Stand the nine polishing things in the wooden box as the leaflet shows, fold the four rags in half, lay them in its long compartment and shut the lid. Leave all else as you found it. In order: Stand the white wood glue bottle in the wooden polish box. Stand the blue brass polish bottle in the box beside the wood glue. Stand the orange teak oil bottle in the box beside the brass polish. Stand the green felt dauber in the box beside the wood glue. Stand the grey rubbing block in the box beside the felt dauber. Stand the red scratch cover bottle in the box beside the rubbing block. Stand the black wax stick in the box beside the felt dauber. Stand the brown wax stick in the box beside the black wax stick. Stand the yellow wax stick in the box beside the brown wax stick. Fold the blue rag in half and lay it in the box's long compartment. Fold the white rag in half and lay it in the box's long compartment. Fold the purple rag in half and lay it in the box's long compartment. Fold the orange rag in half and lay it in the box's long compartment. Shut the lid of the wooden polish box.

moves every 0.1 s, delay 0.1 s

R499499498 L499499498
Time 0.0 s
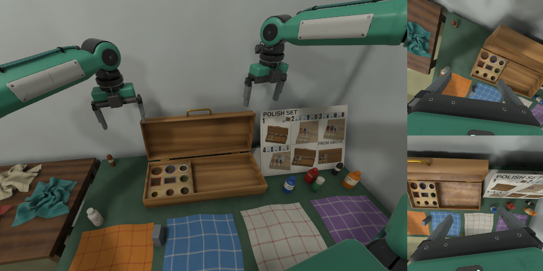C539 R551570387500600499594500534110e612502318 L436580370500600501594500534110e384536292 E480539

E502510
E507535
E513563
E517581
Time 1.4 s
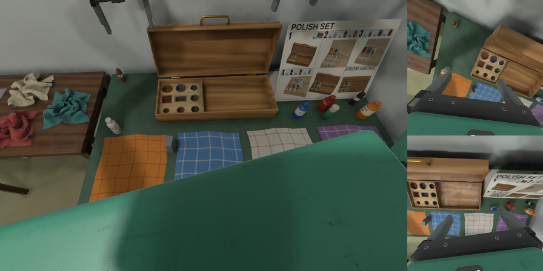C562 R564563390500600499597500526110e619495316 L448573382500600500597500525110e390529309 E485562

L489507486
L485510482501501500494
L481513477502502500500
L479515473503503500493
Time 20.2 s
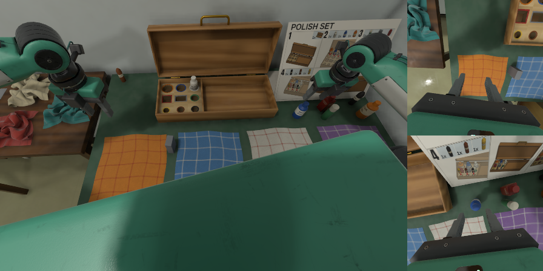C562 R601622357499599517600500505051e651586272 L424605329499600501600501491048e350546271 E485562

hold
hold
hold
R500502499500500500497
R500507500
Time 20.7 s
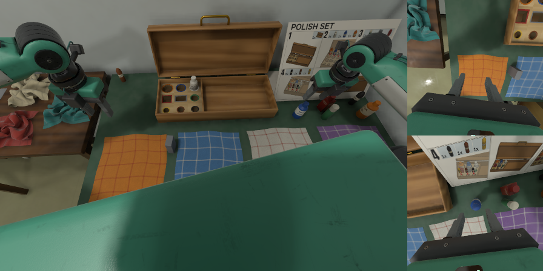C562 R601622357499599517600500505050e651586272 L424605329499600501600501491048e350546271 E485562

R500513501501500500493
R500516501501500500490
R500518501
R500518501
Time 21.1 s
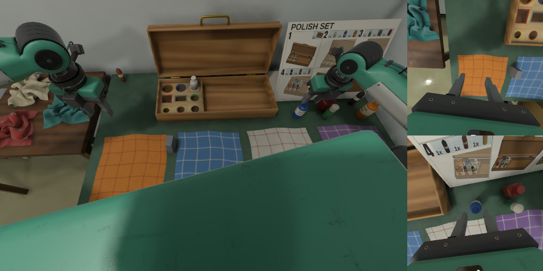C562 R601628358499598518600500505038e651587271 L424605329499600501600501491048e350546271 E485562

R500514500
R500508500
R500503499
R500500499500500500497
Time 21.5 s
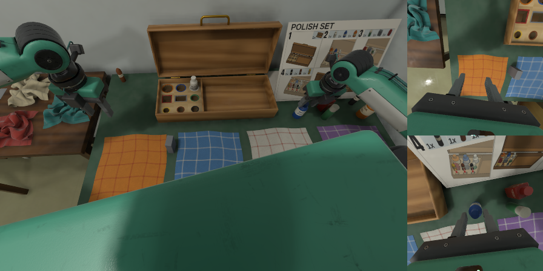C562 R601634359499598518600500505038e650589270 L424605329499600501600501491048e350546271 E485562

R500499499500500500497
R499499499500500500465
hold
hold
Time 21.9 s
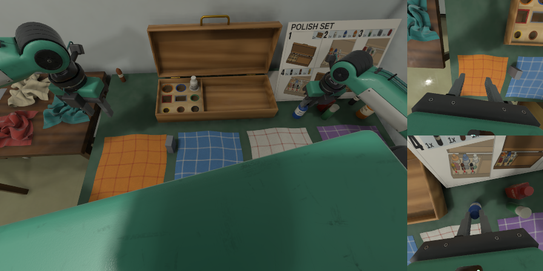C562 R601634359499598517600500505020e650589270 L424605329499600501600501491048e350546271 E485562

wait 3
R500494499
R500487499
R500479499
R500473498
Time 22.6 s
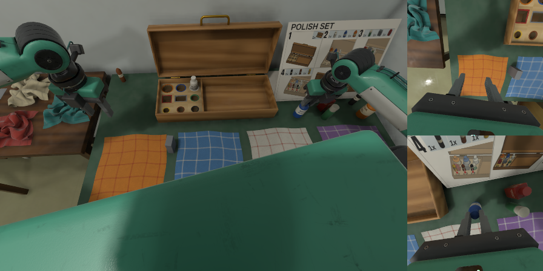C562 R601632359499598517600500505020e650588271 L424605329499600501600501491048e350546271 E485562

R499465499
R498459499
R493457500
R486459502
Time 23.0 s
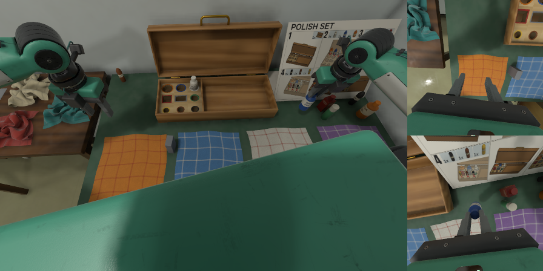C562 R601617359499598517600500505020e651584274 L424605329499600501600501491048e350546271 E485562

R479470504e506462524
R475482505e506452524
R475488505e505441522
R481492504e501460517
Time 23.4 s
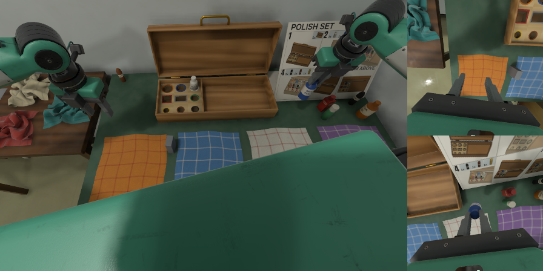C562 R591604361500599517600499505020e654561286 L424605329499600501600501491048e350546271 E485562

R487496502e496494513
R489499501e494520511
R489500501e491530513
R488500502e490529514
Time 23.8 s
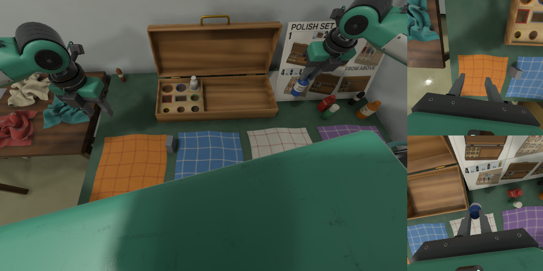C562 R585603363499598517600500505020e652564291 L424605329499600501600501491048e350546271 E485562

R488498502e489526514
R488498501
R484499502
R472499506e479525529
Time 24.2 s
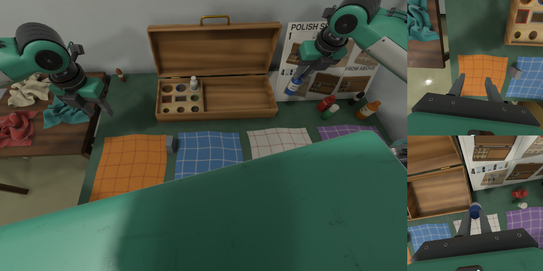C562 R579603364499598517600500505020e647574297 L424605329499600501600501491048e350547271 E485562

R460498509e473518539
R455498510e472508541
R455498510e473500539
R456497509e473495537
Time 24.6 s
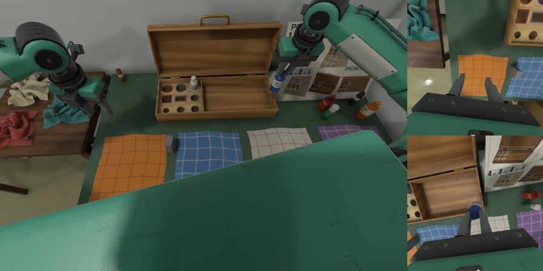C562 R564602368500599517600499505020e638578310 L424605329499600501600501491048e351546271 E485562

R456497510e472496535
R456498510e469497534
R456498510e467494533
R456498510e467491531
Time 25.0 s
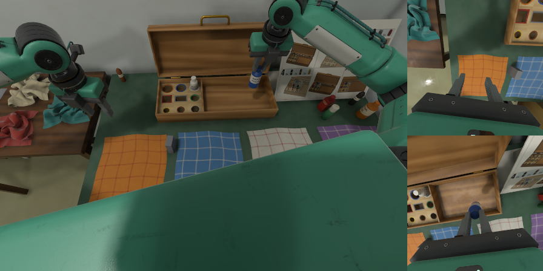C562 R545602373500598517600500505020e626576326 L424605329499600501600501491048e351546271 E485562

R456498510e466489529
R456498510e463494527
R456498510e460496525
R456498509e462491523
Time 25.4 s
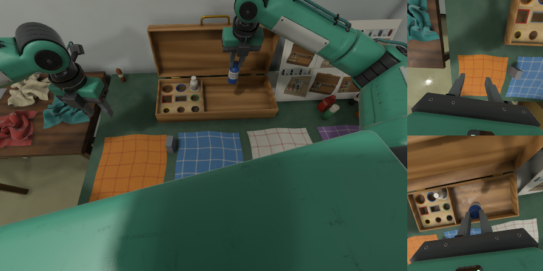C562 R525602378500598517600500505020e610573339 L424605329499600501600501491048e351546271 E485562

R457497509e462492520
R456497510e459496518
R456498510
R457498510
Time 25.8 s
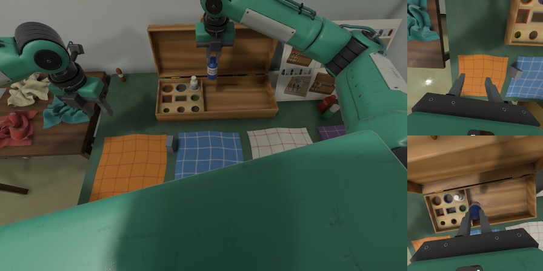C562 R503601383500599517600500505020e588569350 L424605329499600501600501491048e351546271 E485562

R457498510
R456499510
R459504509
R468516507
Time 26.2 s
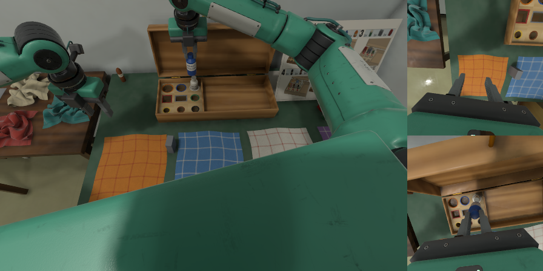C562 R486601387500599517600500505020e574569353 L424605329499600501600501491048e351546270 E485562

R479526505
R491529502e491511498
R499526500
R502518500
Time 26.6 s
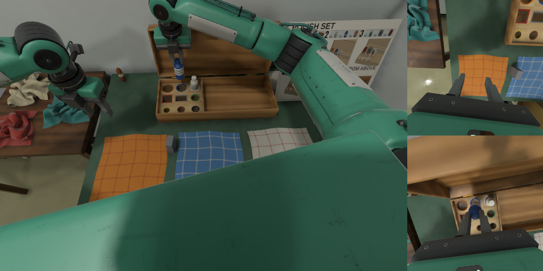C562 R476612390500598517600500505020e564573353 L424605329499600501600501491048e351546270 E485562

R501511499
R501504499
R501500499
hold
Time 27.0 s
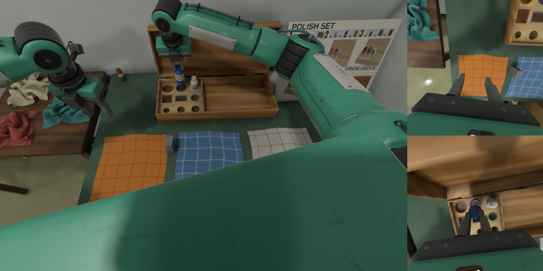C562 R476617390499598517600500505020e565575352 L424605329499600501600501491048e351546270 E485562

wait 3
R502499499
hold
hold
R501499499
R501501499
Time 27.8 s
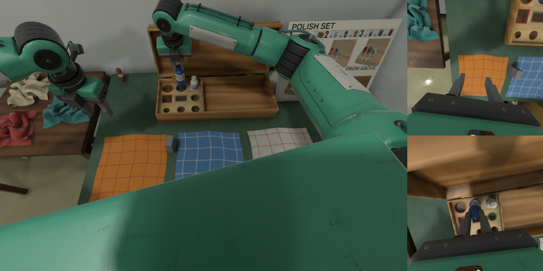C562 R476617390499598517600500505020e565575352 L424605329499600501600501491048e351546270 E485562

R501503499
R500504499
R500504499
R500505499
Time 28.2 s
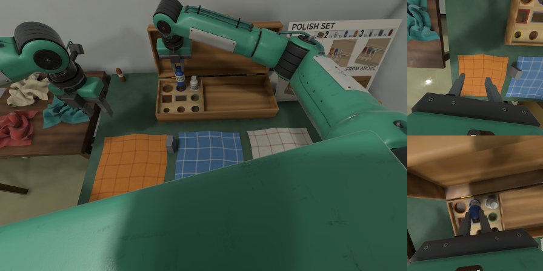C562 R476619390499598517600500505020e565576352 L424605329499600501600501491048e351546270 E485562

R501505499
R501504499
R501504499
R500504499
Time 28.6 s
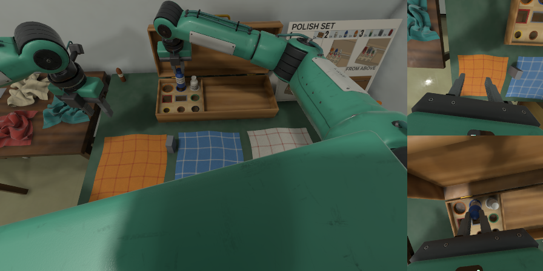C562 R476621390499598517600500505020e565577352 L424605329499600501600501491048e351546270 E485562

R500504499
R501504499
R501505499
R501505499
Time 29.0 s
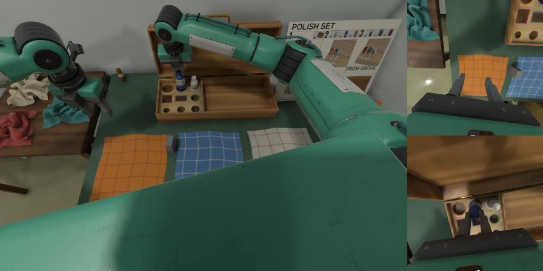C562 R476624390499598517600500505020e565578351 L424605329499600501600501491048e351546270 E485562

R501504499
R501504499
R501505499
R501505499
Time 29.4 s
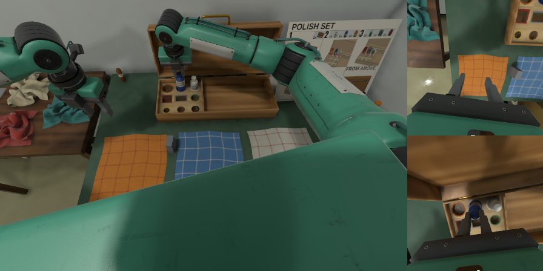C562 R475626390499598517600500505020e565580351 L424605329499600501600501491048e351546270 E485562

R501505499
R501504499
R501504499
R501504499
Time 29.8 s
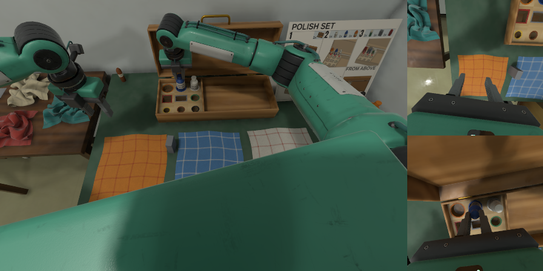C562 R475629390499598517600500505020e565581351 L424605329499600501600501491048e351546270 E485562

R501505499
R501505499
R501504499
R501504499
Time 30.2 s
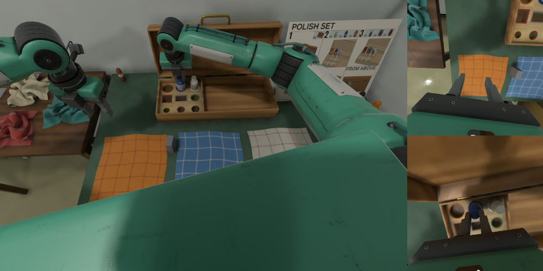C562 R475631389499598517600500505020e564582350 L424605329499600501600501491048e351546270 E485562

R502504499
hold
R501499499
hold
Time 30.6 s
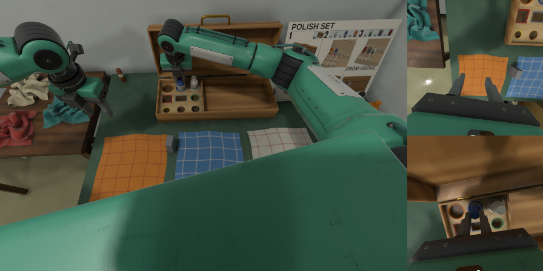C562 R475632390499598518600500505020e565583350 L424605329499600501600501491048e351546271 E485562

hold
hold
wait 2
R501499500500500500513
hold
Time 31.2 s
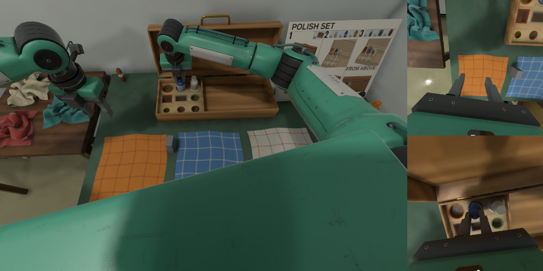C562 R475632389499598518600500505020e564583350 L424605329499600501600501491048e351546270 E485562

hold
R501499499
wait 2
R501494499
R501487499
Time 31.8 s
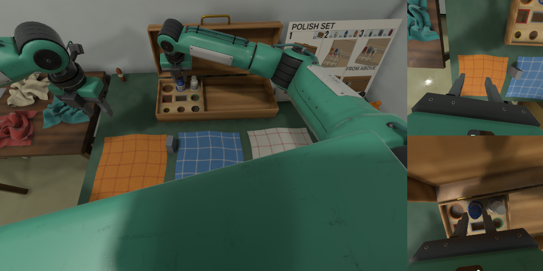C562 R475631389499598518600500505033e564582350 L424605329499600501600501491048e351546270 E485562

R501479499
R502473499
R506465498
R513462497
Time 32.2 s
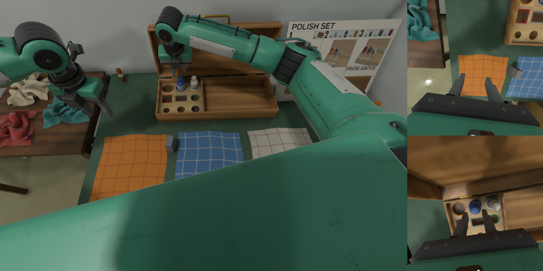C562 R477620389499598518600500505033e566578351 L424605329499600501600501491048e351546270 E485562

R527469495
R539479494500501500500e534490499
R546490493500502500500
R548495493500503500500
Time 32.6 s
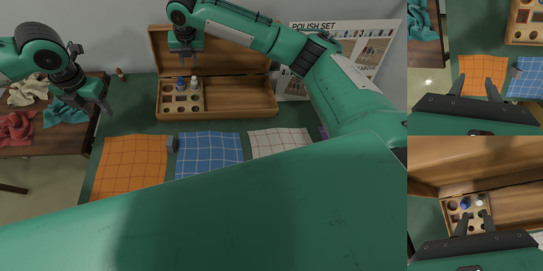C562 R492610387499598518600500504033e580574351 L424605329500600501600501491048e351546270 E485562

R547498492500506500500
R547498492500508499500
R547498492500509499500
R548497492500510499503
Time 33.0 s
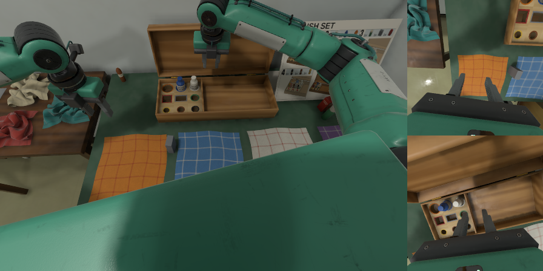C562 R512609384502598519600500493033e598574345 L424605329499600501600501491048e351546270 E485562

R547498492500511499500e538495483
R547498492500512500500
R547498492500512500500
R548497492501512499500
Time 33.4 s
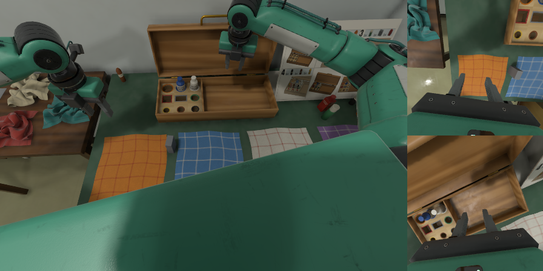C562 R533609381505598518597499475036e615572336 L424605329499600501600501491048e351546271 E485562

R548497492501513499500
R547498491500514499503
R547498492500515499500
R547497492501515499500
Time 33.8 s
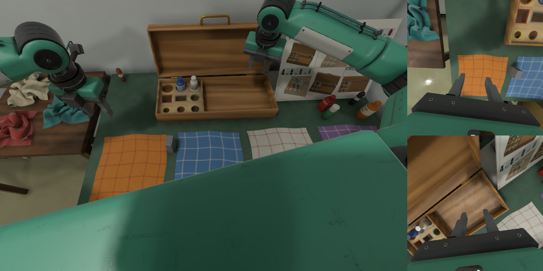C562 R554608378510598518590499455039e630569325 L424605329499600501600501491048e351546271 E485562

R547497492501515499500
R548497491501515499500e527484471
R547498491501514499500
R546497491501514499503
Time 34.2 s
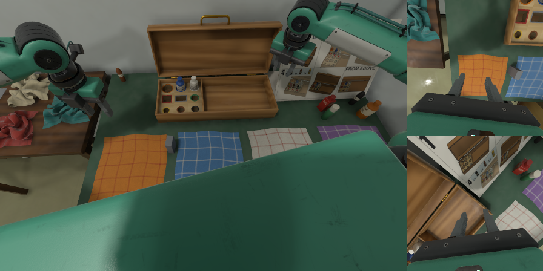C562 R575608375515597516577499436039e642563311 L424605329499600501600501491048e351546271 E485562

R546497492500515499500
R546497492500515500500
R547497491501514500500
R547497491501514499500
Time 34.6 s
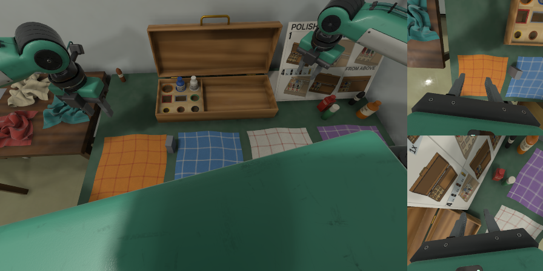C562 R593607372518597513563499422042e649557301 L424605329499600501600501491048e350546271 E485562

R547497491501514499500
R545498491501513499503
R546497491501512499500
R547497491500512499500
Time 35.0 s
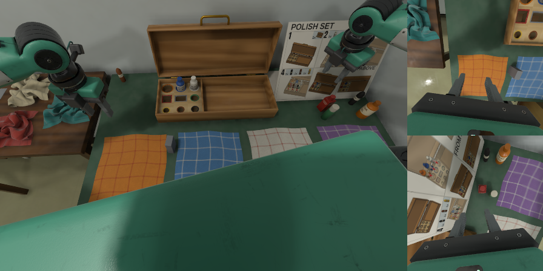C562 R617606368523597510544499410045e656547284 L424605329499600501600501491048e350546271 E485562

R547497491500511499500
R546497492501510500500
R546497491501509500500e503489481
R545497491501508499500e502492484
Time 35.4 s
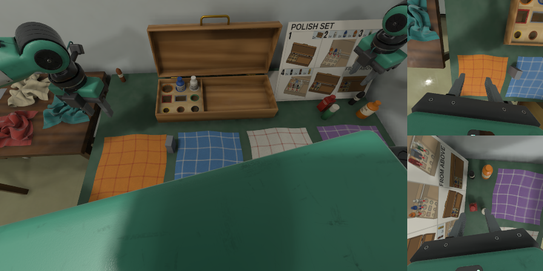C562 R635605365524597507530500405045e657541276 L424605329499600501600501491048e350546271 E485562

R545496492501506499500e502494484
R545497491500504499500e501492487
R545500491500503500500e501493488
R545505492e500493492
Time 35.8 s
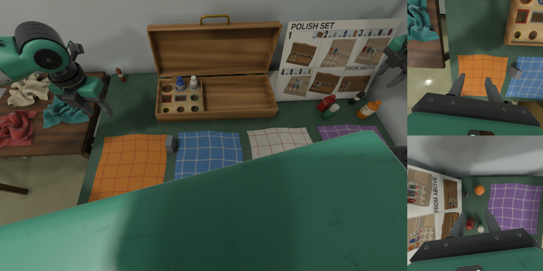C562 R658605361525597505522500402045e658536267 L423605329499600501600501491048e350546271 E485562

R539514493e500497495
R530524494
R518527497
R507526498
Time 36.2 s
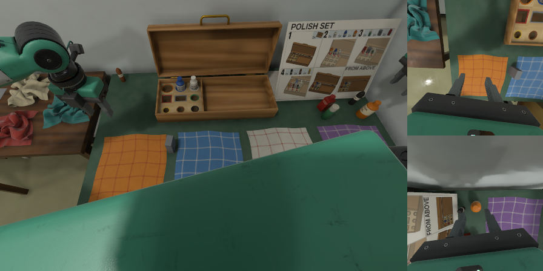C562 R672615360525597505521500402045e658536267 L423605329499600501600501491048e350546271 E485562

R501519498
R499512498
R499505499
R499501499
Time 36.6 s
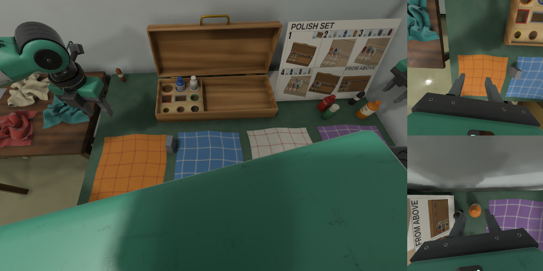C562 R672621359525597505522500402045e658536268 L423605329499600501600501491048e350546271 E485562

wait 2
R500498499
hold
R499500499
R498504499
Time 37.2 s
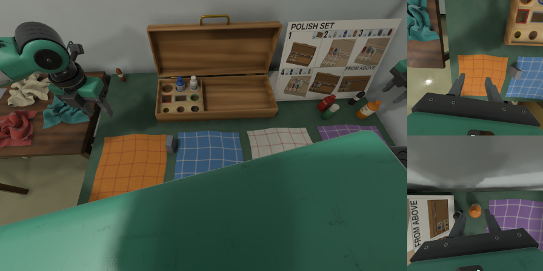C562 R672622359525597505521500402045e658536268 L423605329499600501600501491048e350546271 E485562

R498509499500499499496
R498514500
R496517501501500500496
R496518500
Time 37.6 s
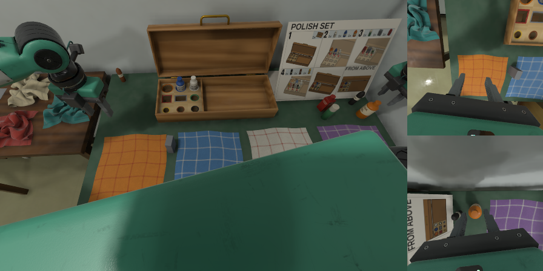C562 R671628360525597506522500402037e658538270 L423605329499600501600501491048e350546271 E485562

R497515500
R498510500500499500500
R498506499
hold
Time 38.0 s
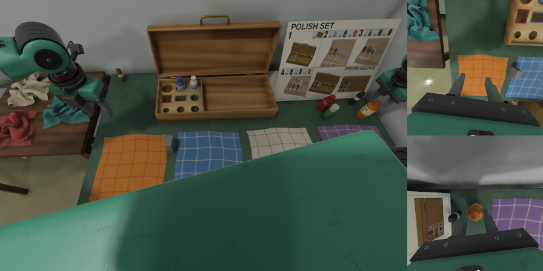C562 R671634360525597506523500403037e658539272 L423605329499600501600501491048e350546271 E485562

hold
R499498499500500500463
hold
hold
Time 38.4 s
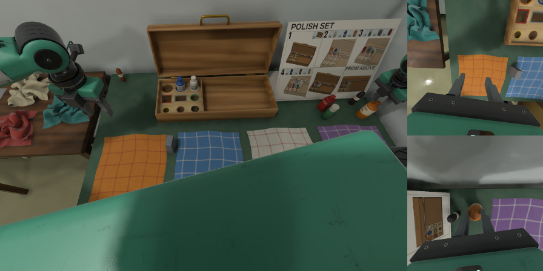C562 R670634360525597506523500403020e658539273 L423605329499600501600501491048e350546271 E485562

hold
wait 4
R498498499
hold
hold
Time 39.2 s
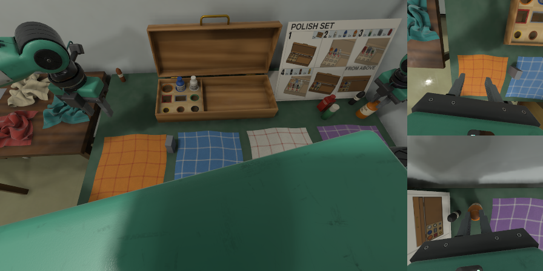C562 R670634360525597506523500403020e658539273 L423605329499600501600501491048e350546271 E485562

hold
R499493499
R499487499
R500480498
R500472498
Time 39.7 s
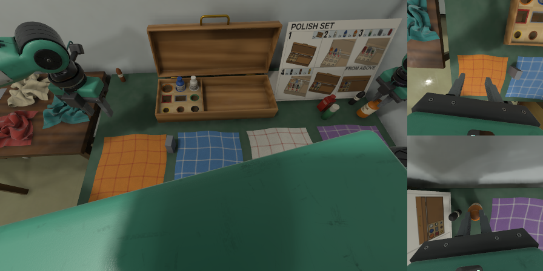C562 R670630360525597506523500403020e658538271 L423605329499600501600501491048e350546271 E485562

R499464499
R497459499
R492457500
R485458501
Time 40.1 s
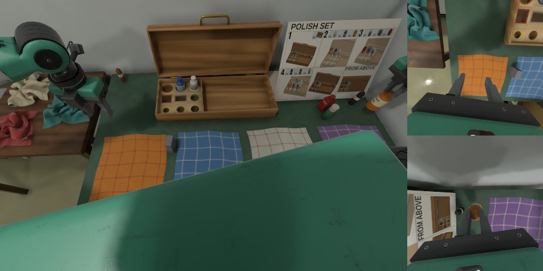C562 R670617360525597506523500403020e658535267 L423605329499600501600501491048e350546271 E485562

R473468503e501505499
R463479504
R457489505
R455496505
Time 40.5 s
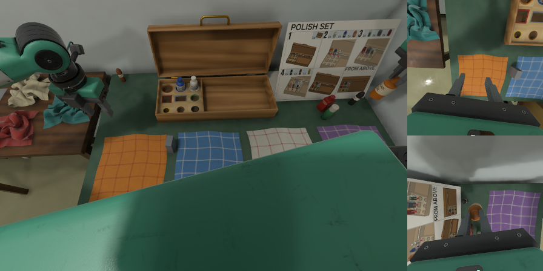C562 R656603362526597506523500403020e658537268 L423605329499600501600501491048e350547271 E485562

R455498505500498500500
R454499505500495500500
R455499505500493500500
R455498506500492500500
